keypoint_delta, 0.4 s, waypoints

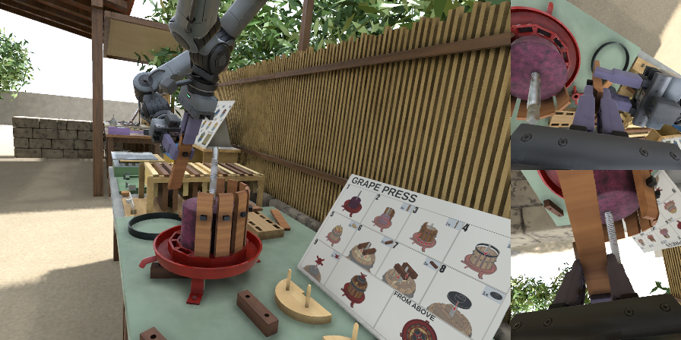R -180 106 749, 56 48 -67, 77 0 64, 33. L -164 63 730, -27 91 32, -61 -42 67, 11. Base. Camera 396, 2 18 98, 100 -9 0

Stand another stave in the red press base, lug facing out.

R501500500485500487516500512 L500499500506505493493496508
